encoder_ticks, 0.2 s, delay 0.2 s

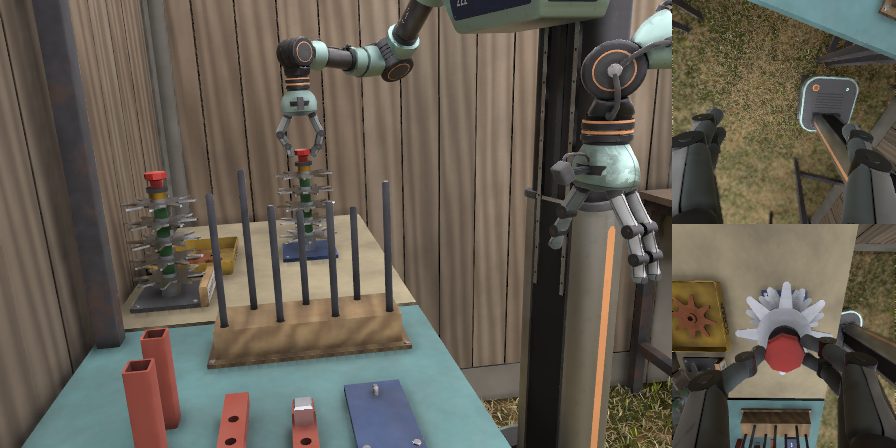R joints -9 53 116 52 -97 -148, 371 -404 269, 0 0 -100, -98 19 0, 37, tips 0 -28 146, 12 26 147, -12 26 147. L joints -53 69 131 39 -62 134, 203 363 188, 0 0 -100, 0 -100 0, 126, tips 0 75 145, 12 -74 147, -12 -74 147. Torso joints 932. Base. Camera 755 866 422, -33 -91 -25, -93 36 -5
1940,2651,3371,2642,947,361,37,0,-28,146,12,26,147,-12,26,147,1441,2833,3543,2492,1338,3574,126,0,75,145,12,-74,147,-12,-74,147,932,0,0,2048

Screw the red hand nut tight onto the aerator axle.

1943,2645,3370,2639,942,385,20,0,3,133,12,2,138,-12,2,138,1440,2833,3543,2492,1338,3574,126,0,75,145,12,-74,147,-12,-74,147,932,0,0,2048
